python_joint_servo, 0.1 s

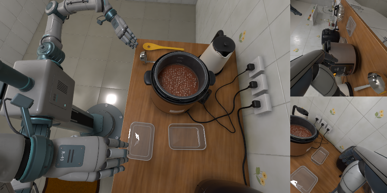R joints 146 51 95 81 37 147 154, 437 -269 1387, 0 0 -100, 100 -7 0, 93, tips 15 -10 122, 21 103 119, 4 105 123, -13 105 119, -28 101 98. L joints 98 98 104 121 -42 -63 -56, 489 289 1122, 67 0 -74, -15 98 -13, 93, tips 15 10 122, 21 -103 119, 4 -105 123, -13 -106 119, -28 -102 98. Torso joints 786. Camera 550 -272 1754, -1 33 -94, 100 -5 -2
right.servo_j([2.543, 0.894, 1.660, 1.407, 0.646, 2.573, 2.692])
right.gripper.move(0.093)
right.move_thumb(0.015, -0.010, 0.122)
right.move_index(0.021, 0.103, 0.119)
right.move_middle(0.004, 0.105, 0.123)
right.move_ring(-0.013, 0.105, 0.119)
right.move_little(-0.028, 0.101, 0.098)
left.servo_j([1.713, 1.717, 1.813, 2.111, -0.733, -1.097, -0.973])
left.gripper.move(0.093)
left.move_thumb(0.015, 0.010, 0.122)
left.move_index(0.021, -0.103, 0.119)
left.move_middle(0.004, -0.105, 0.123)
left.move_ring(-0.013, -0.106, 0.119)
left.move_little(-0.028, -0.102, 0.098)
torso.move(0.786)

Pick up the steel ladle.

left.servo_j([1.694, 1.707, 1.713, 2.037, -0.636, -1.070, -1.309])
